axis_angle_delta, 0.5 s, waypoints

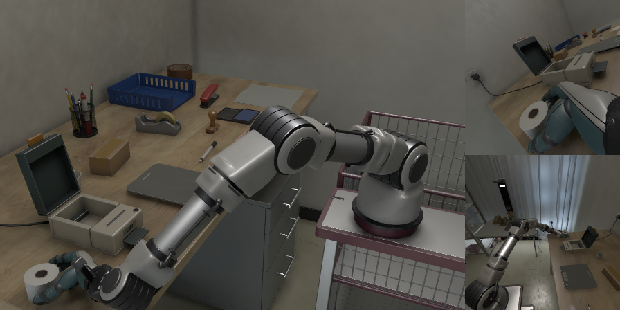R 842 -689 909, 34 -81 -47, -92 -39 0, 78, tips 15 3 125, 23 104 125, 6 88 125, -10 40 66. Camera 1393 -60 1579, -82 -35 -45, -39 92 1

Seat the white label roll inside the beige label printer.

position: 0.0 0.1 0.0; rotation: 0.02 0.09 1.00 0.1; gripper: 7.0; thumb: 0.0 0.4 0.0; index: 0.0 -0.1 0.1; middle: 0.0 -0.8 0.0; ring: 0.0 0.0 0.0
